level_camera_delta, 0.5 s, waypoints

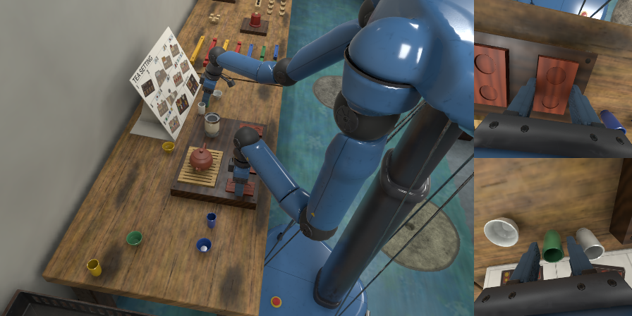R -66 944 1228, -20 98 3, -15 0 -99, 46. L 82 931 738, 0 100 0, -16 0 -99, 55. Base. Camera 985, 6 73 68, 100 -8 0

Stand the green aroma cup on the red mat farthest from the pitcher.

R500500501500500500480 L500500500500500500492 B500500500
